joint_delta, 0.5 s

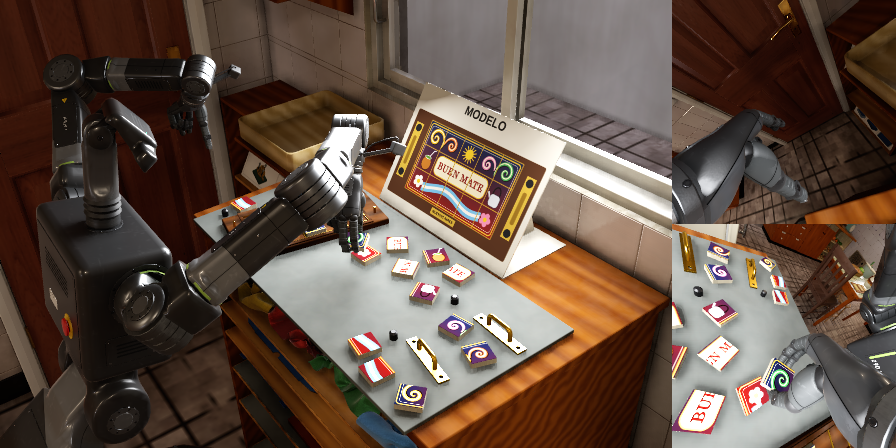R joints 133 14 -120 70 -52 115 6, 515 -150 963, 8 3 -100, -75 -66 -8, 43, tips 15 18 124, 23 76 125, 6 76 125, -10 42 56, -22 42 51. L joints 166 51 -136 110 100 -115 131, 412 382 1034, 0 0 -100, 8 -100 0, 96, tips 15 12 123, 23 -104 125, 6 -107 126, -10 -40 66, -21 -39 60. Torso joints 164. Base. Camera -169 -1190 1811, 44 71 -54, 83 -56 -7

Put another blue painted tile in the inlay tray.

R474466551520788382912486t501513498i500493499m501493498r500500500l501500500 Lt500501500i500498500m500501500r500500501l500500500 B500500500
